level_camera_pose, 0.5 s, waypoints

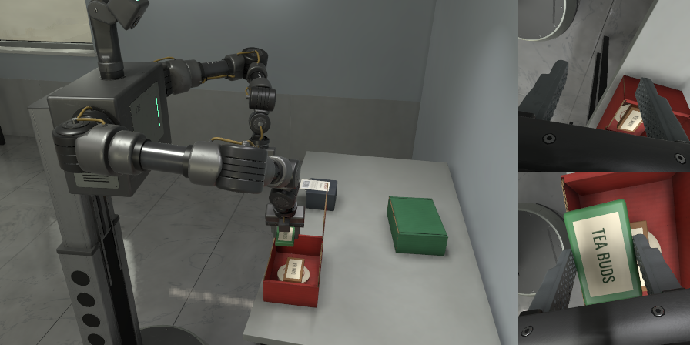R 69 792 1127, 4 93 38, 99 0 -13, 55. L -11 743 1368, -2 98 -20, 99 0 -11, 67. Base. Camera 935, -1 46 89, 100 2 0
R517698532504593538599500487055 L497686592498598480599500489067 B500500500

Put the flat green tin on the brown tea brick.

R517698532504593537599501488051 B500500467
